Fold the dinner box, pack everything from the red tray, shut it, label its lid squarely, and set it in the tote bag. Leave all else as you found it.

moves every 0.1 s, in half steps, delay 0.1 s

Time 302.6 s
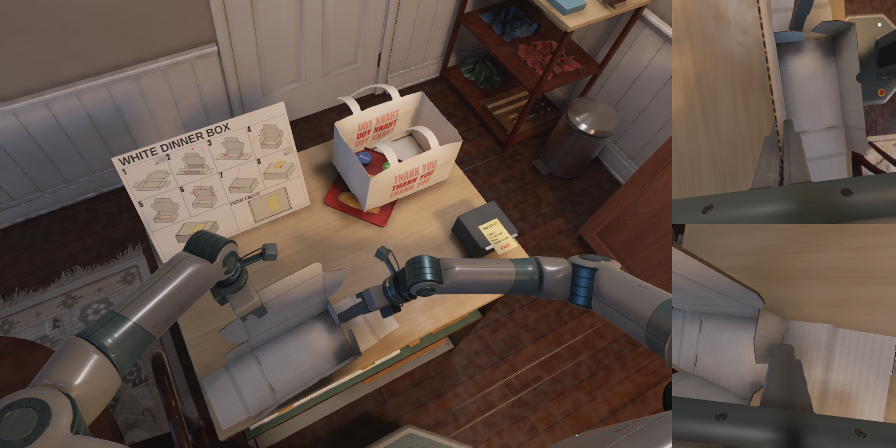C559 R516773350444582488573555541000e638710349 L468737338520598500550490414002e423642264

R612476559455524484500
R600472566438550483500
R586478575426568484500
R575488576425570486500
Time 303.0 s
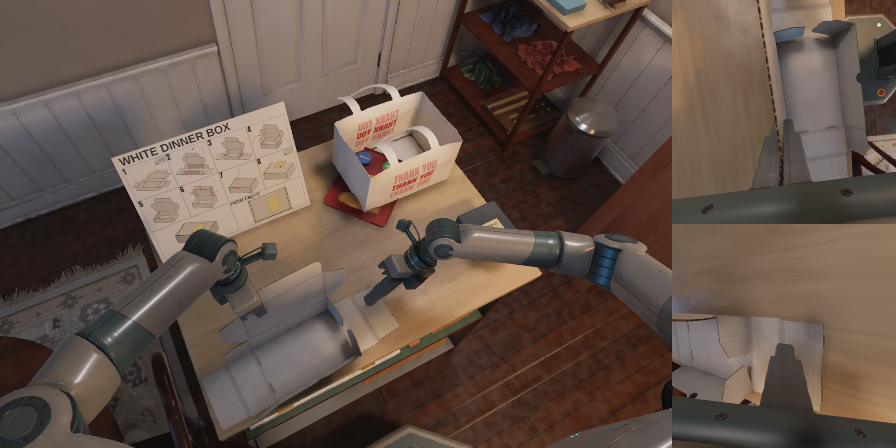C559 R534769361448581474583555506000e649704353 L468737338520598501550490414002e423642264

R551494555447552490500
R528498528
hold
hold
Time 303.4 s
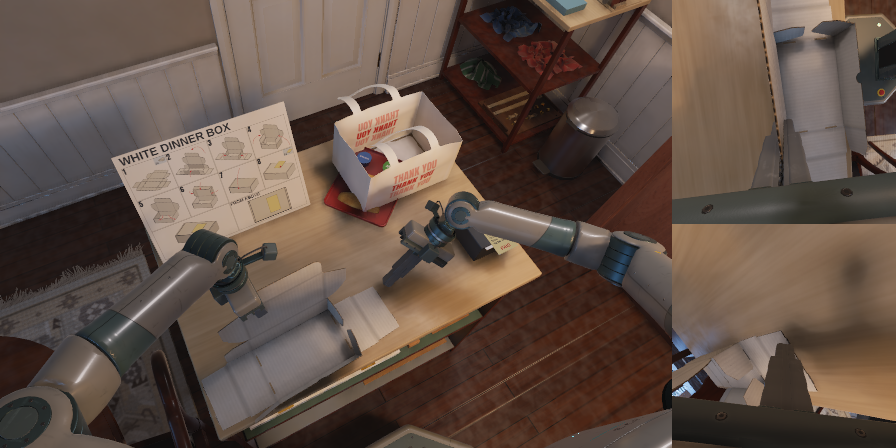C559 R540769369445577467583549475000e653703353 L468737338520598500550490414002e423642264

R501498498500500500500
hold
hold
R499502498478530488500e495498505 L501476496500500500500
R499504498457560476500 L501446496502500501500
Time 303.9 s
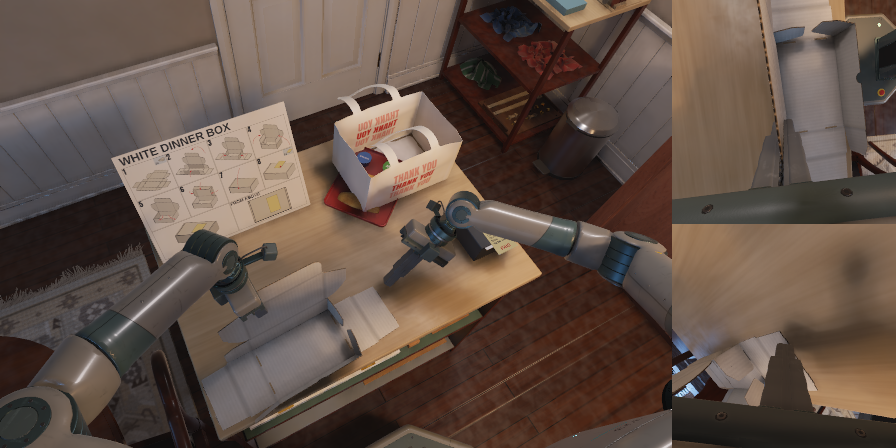C559 R540769369445577467583547470000e653703353 L468737337520598500550490414002e423641263

R499506496441582465500 L501418498505500503500
R497508495437586464500 L503412497505500503500
R494514492446576469500 L503436495
R488520491457560476500
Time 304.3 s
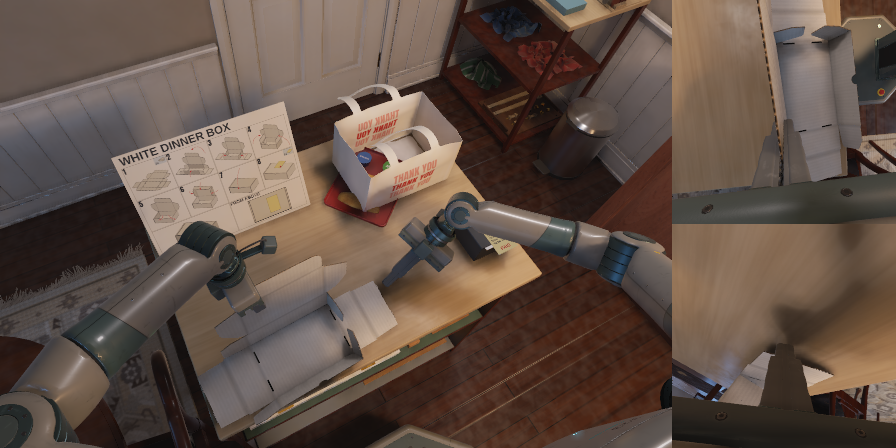C559 R540771368445576467563513424000e652704352 L468724337518598503551493414002e421635260

R474522481475536485500
R464520474 L500502500
R470512473 L502518499506500502500
R487504478 L503536495511500505500
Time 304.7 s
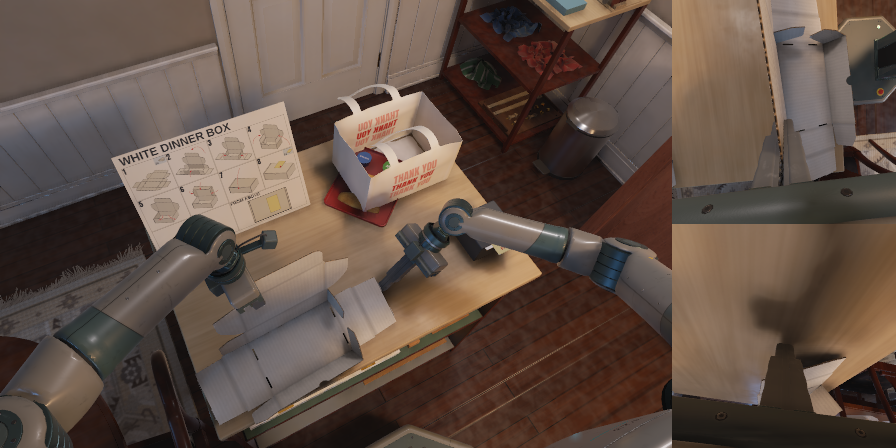C559 R535774365445576467551500414000e648707351 L468723337519598503551493414002e421635260

R505500481 L506550491512500507500
R513498476 L509552490513500506500e498526491
R516498471 L509552490511500505500e499522496
R518498470 L507546489511500505500
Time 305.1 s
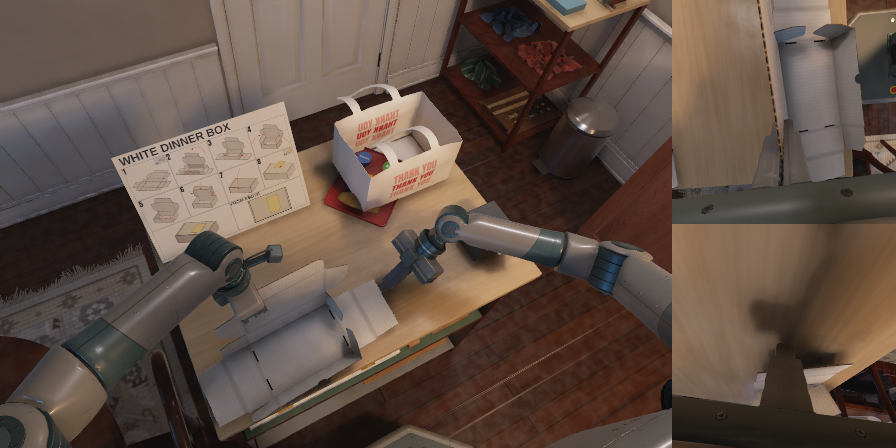C559 R536774361445577467551500414000e650708349 L469733336515598510551501414002e421639258

R518500470 L506536493
R517498474 L503524495505498503500
R510498480
L501506498
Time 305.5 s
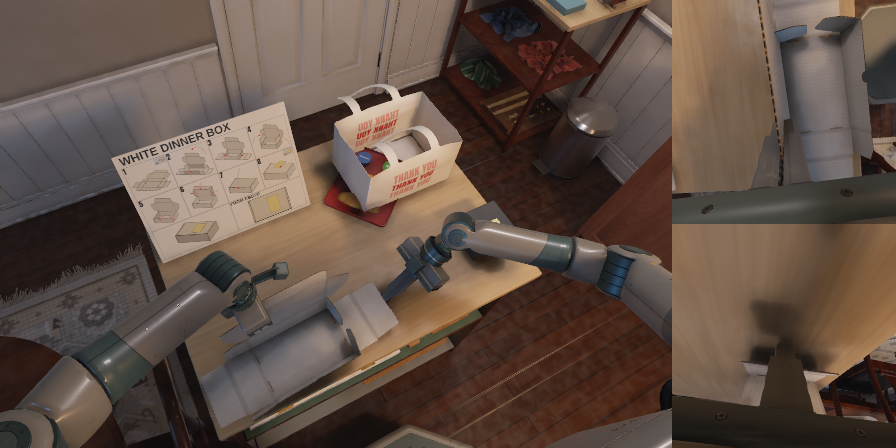C559 R538774357445577468551500414000e654708348 L469737335513598513550505414002e421641257

hold
hold
hold
hold
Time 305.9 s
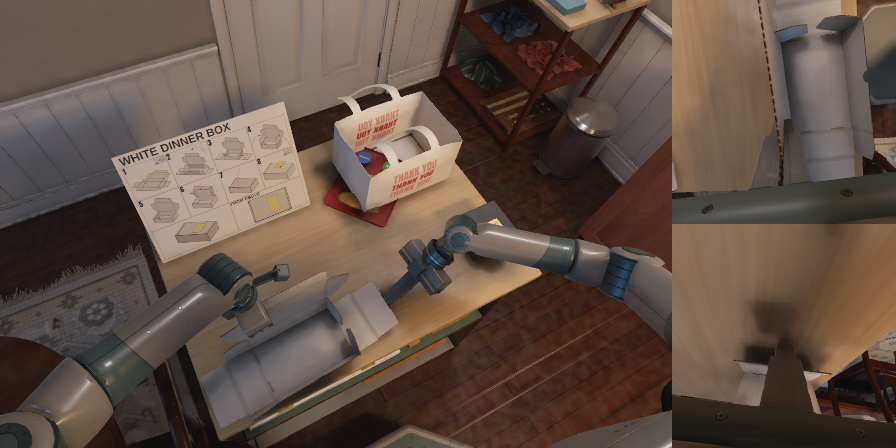C559 R539775356445577467551500414000e654709348 L469737335512598514550506414002e421641257

hold
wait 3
R501488480501502496515 L494508509488500493500
R501474459504504493540e510490501 L489508518475502487500
R496454439510508494539 L485512525464502480500
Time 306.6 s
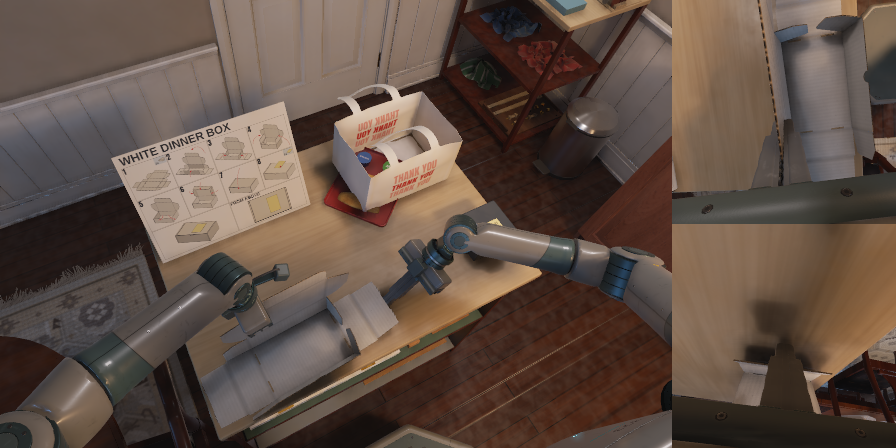C559 R539773354446578469550500413039e655708348 L468737337516598508550499413002e422641260

R487438432518510496540 L487514524462500479500
R473432424524516502534 L493512512473498484500
R457432420531522508531
R445448419535528516500e484578413
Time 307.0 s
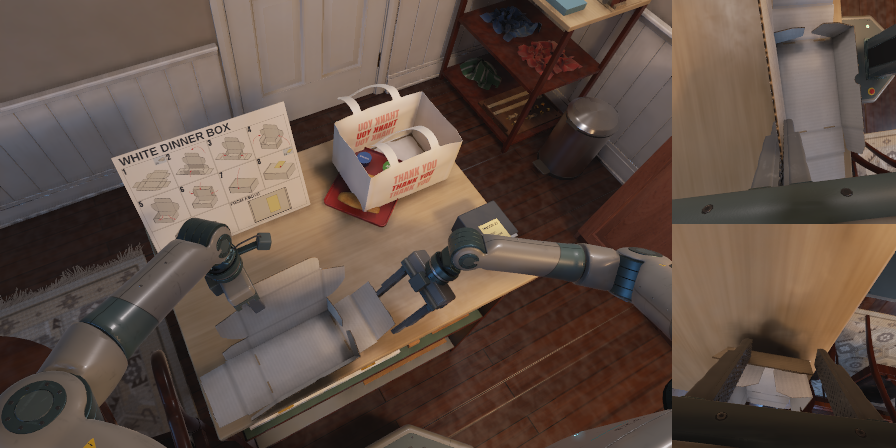C559 R535763342444581484542511410108e658710344 L466738341525596492548480415002e426643269

R434460428539530523511e467610363
R426478443541532525500e449626319 L502510492498498499500
R420488458541534524496e431620293
R419494470538532521500e418598289 L502510494
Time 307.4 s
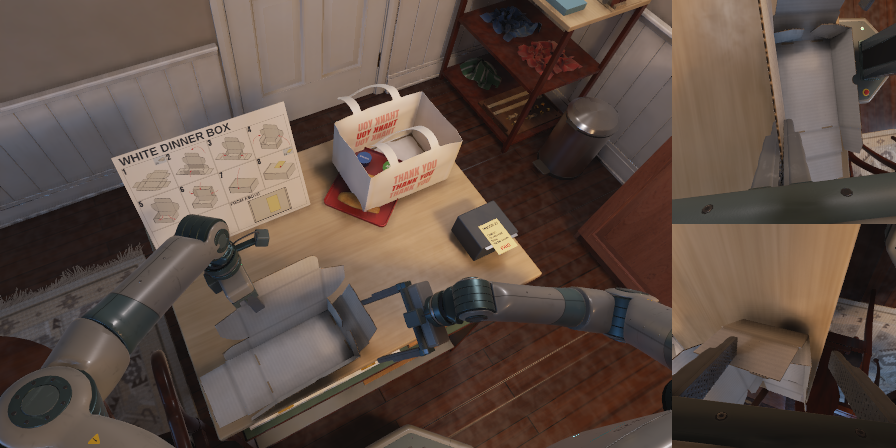C559 R523758331433573512523536410115e651729318 L466738341525596492548480415002e426643270

R421496477531526517489e412574302
R430500481520518510500e415548345
R440504486511508505487e422528390
R451510491
